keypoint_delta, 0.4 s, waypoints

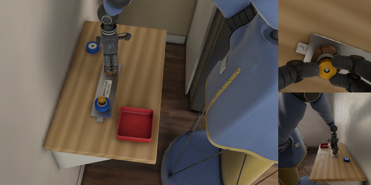R -69 916 807, 0 100 0, 16 0 -99, 15, tips 0 -19 158, 15 19 159, -15 18 158. Base. Camera 968, 5 81 58, 100 -6 0

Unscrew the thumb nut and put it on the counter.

R500499498488500476509500522t500521486i500483492m500485492 B500500500
